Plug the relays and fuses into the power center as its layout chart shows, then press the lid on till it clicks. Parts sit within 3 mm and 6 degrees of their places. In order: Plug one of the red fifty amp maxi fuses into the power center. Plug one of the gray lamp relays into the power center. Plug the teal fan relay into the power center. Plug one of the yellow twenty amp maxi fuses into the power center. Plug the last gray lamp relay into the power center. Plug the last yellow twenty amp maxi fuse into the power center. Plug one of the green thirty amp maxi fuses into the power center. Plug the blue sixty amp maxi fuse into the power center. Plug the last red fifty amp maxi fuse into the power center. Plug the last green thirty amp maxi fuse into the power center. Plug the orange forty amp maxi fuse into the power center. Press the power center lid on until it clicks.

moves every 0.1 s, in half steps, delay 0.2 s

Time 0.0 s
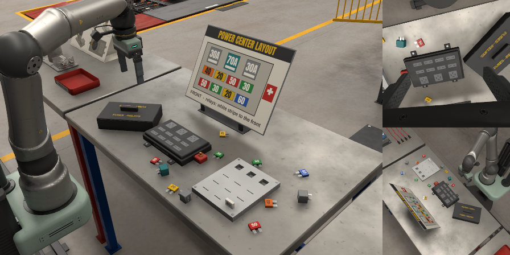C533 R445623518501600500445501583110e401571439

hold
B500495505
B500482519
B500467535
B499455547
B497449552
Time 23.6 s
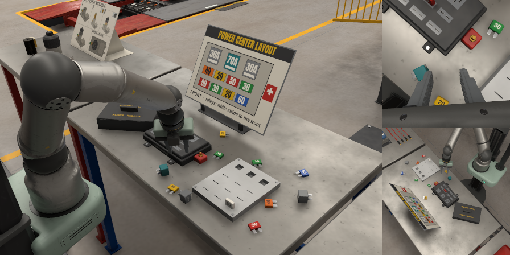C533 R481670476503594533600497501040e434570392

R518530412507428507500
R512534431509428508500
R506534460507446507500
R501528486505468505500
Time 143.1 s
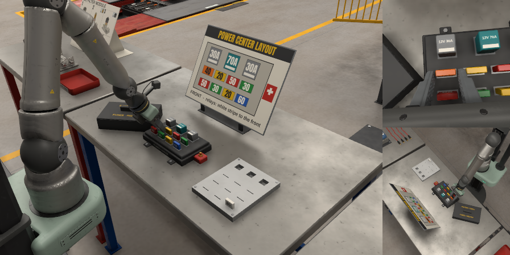C533 R461681533538587533565500424035e406552481

R496484497
R495466495502502502500
R490454498507514507500
R485454503513530515500
R477460512522548525500
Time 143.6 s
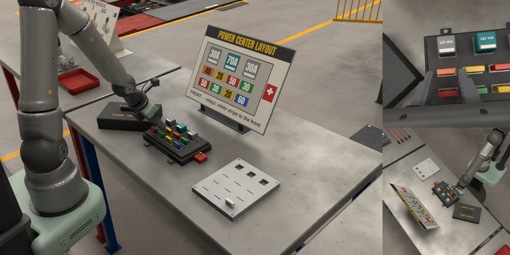C533 R460677532537587533565501424035e404550478

R474468519528562534540
R468476528529568538540
R462478535529570538539
R455480542527570538500
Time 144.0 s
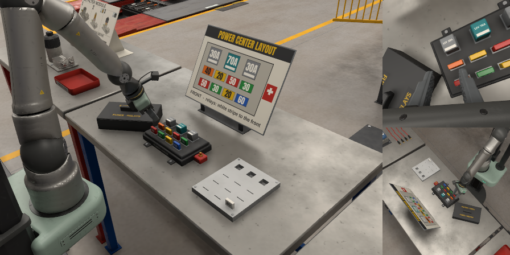C533 R455668535532588535525527407068e394548472

R452484546525570540500
R449488549525570540500
R451490551523570539500e446518528
R451494549520570541500e444522534
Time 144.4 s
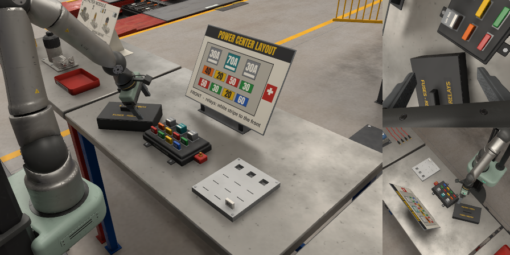C533 R446664543525589537472544415092e386549474

R454498548520570543500e451522533
R463502542518570542500e461522531
R468506537516570542500e467522530
R476510530516572544500
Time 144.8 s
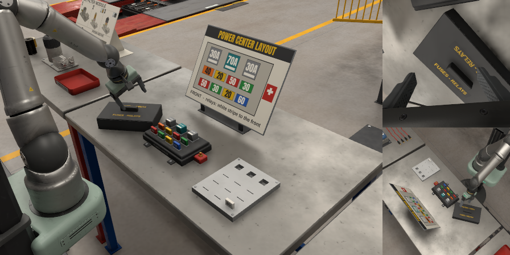C533 R434663556517590540416535459092e372555483

R481514523512568541500
R491518516508550530500
R496520509506532520500
R499514504504516511500
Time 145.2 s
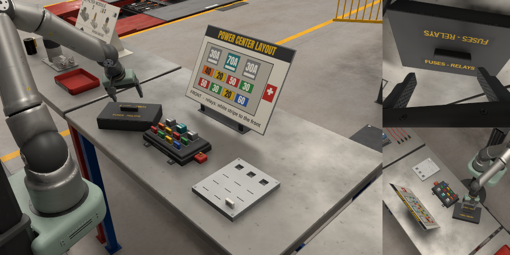C533 R429665562511590542401507511092e368560489

hold
hold
hold
R497520504498496500500
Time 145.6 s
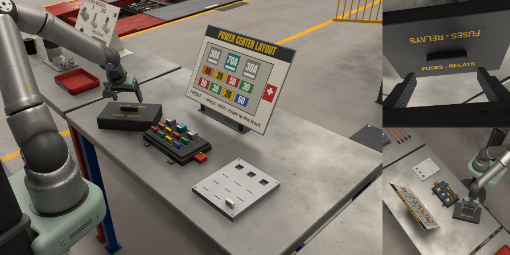C533 R429668563509590543402500521092e369560491

R495542507498494498500
R498544508500496498500
R501534504e502518529
R503524505e498516522
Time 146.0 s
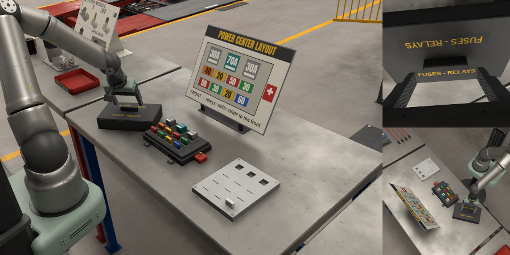C533 R428673564509590543402501518092e369562494

R499516504
R500508502
hold
hold
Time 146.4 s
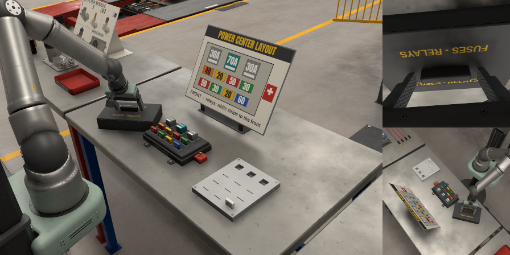C533 R429678565508590543402501518092e370565499

R500500500500500500460
R500500500500500500460
R500500500500500500460
R500500500500500500490
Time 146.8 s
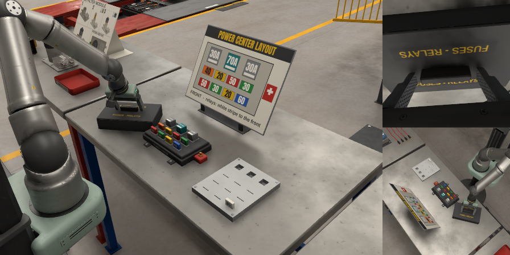C533 R429678565508590543402501518070e370565499

R500500500500500500490
R500500500500500500490
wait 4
R500486500
R500468498
R505444495
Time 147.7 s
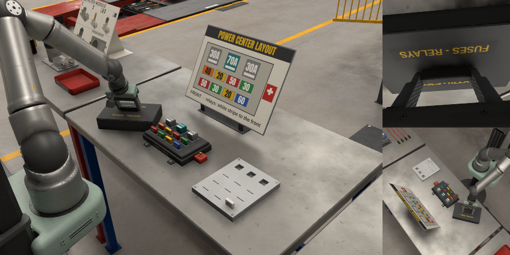C533 R429678565508590543402501518069e370565499

R512424490500502500500e495472454
R537420469498512502500e493474454
R562428445498524502500e496478458
R581446431498530500500
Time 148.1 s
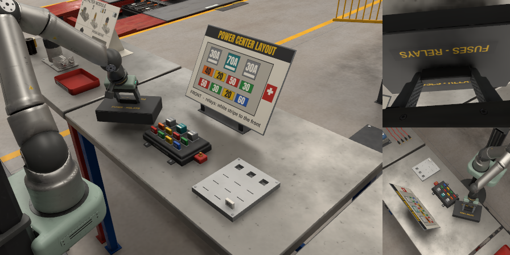C533 R431664563509590543402500520069e369559489

R589466422498534500500
R594482419498536500500
R596490417498534500500
R594500417498534498500
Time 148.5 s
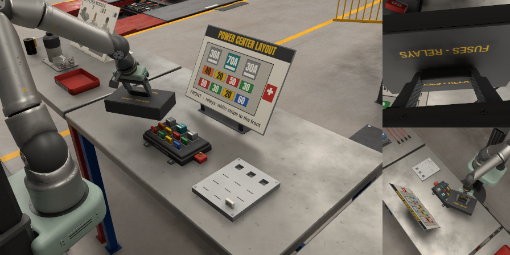C533 R447655549517591539408500539069e370556484

R592508418500538498500
R582516429503538496500
R565524442503534496500
R538524465500520498500
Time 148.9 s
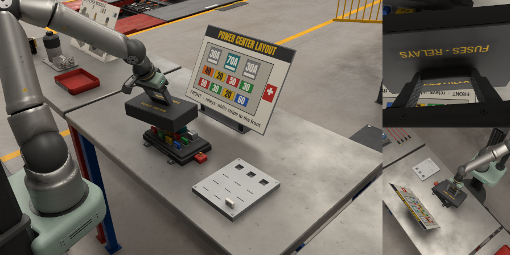C533 R470655529528590532425501566069e379556488

R515520487
R505514497500502500500
R500508498
hold
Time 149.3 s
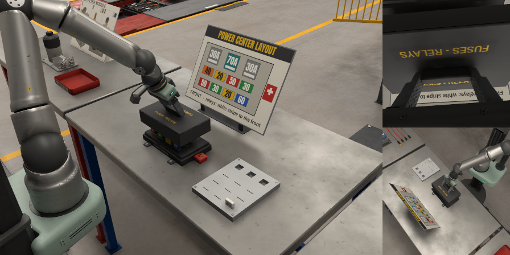C533 R477660522533590528434501575069e384557491

hold
R500498502
hold
R500500500
R500510500
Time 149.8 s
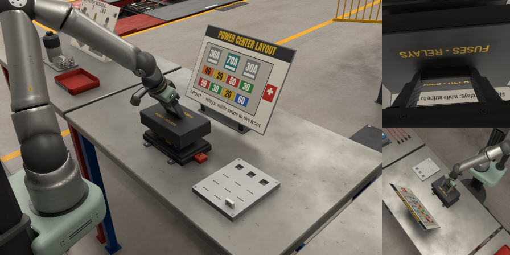C533 R477660522533590528434501575069e384557491

R500522498
R500530500
R500530500
R498524500
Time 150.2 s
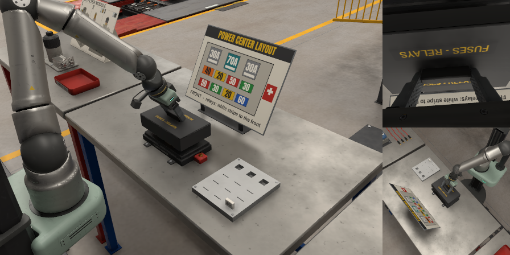C533 R477665522533590528434501575069e387557492

R498516498
R500512498
R500512500
R500510500
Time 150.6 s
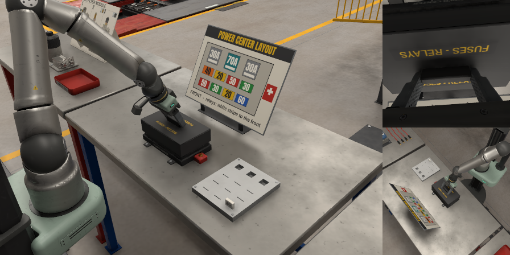C533 R477669522533590528434501575069e390558494

R500508500
R500506500
hold
hold
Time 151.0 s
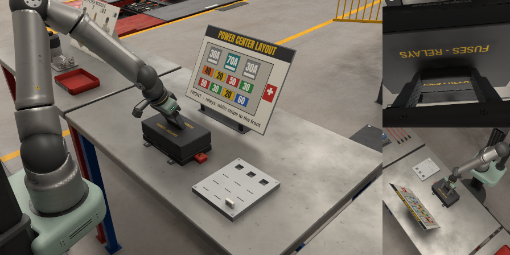C533 R477671522533590528434501575069e391558495

hold
R500504500
R500510500
R500516500
R500522500
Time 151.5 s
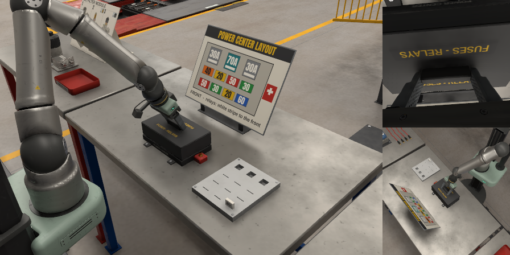C533 R477672522533590528434501575069e391558495

R500524500
hold
hold
R502508500
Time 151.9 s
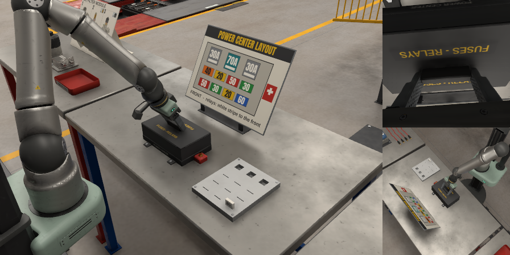C533 R477673522534590529434500575070e392558495

R502496500
R502494500
hold
hold
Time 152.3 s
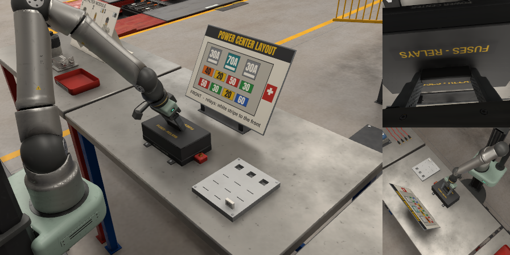C533 R477673522534590529434500575069e392558494

R502494500498500500523
hold
hold
hold
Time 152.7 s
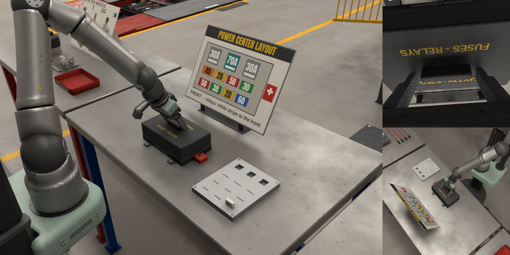C533 R477672522534590529434501575092e392558494

R498498500
R496482497
R493462495e472490478
R491444492e459488471
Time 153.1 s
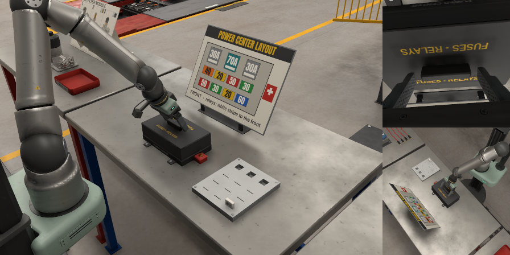C533 R477670522534590528434501575092e390557493

R489430492e449490469
R488420489e440496474
R486418489e436504481
R488424489
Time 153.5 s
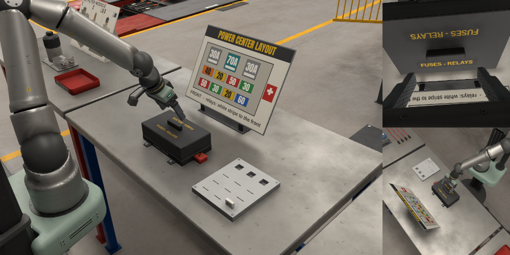C533 R475655520534590528434501575092e379555486

R489434492
R493452495
R496468497
R498484498
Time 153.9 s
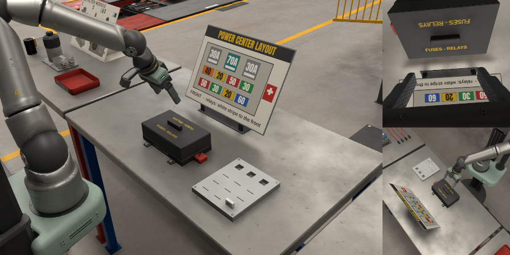C533 R472641518534590528434501575092e370557485

hold
hold
hold
hold
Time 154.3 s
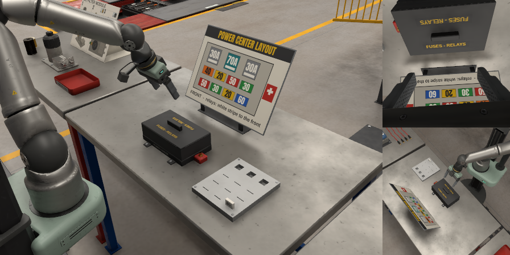C533 R472638517534590528434501575092e367558485

hold
hold
hold
hold
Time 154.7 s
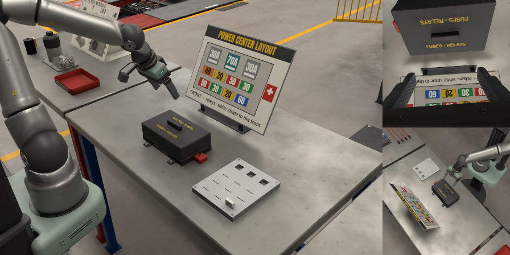C533 R472638517534590528434501575092e367557485

hold
hold
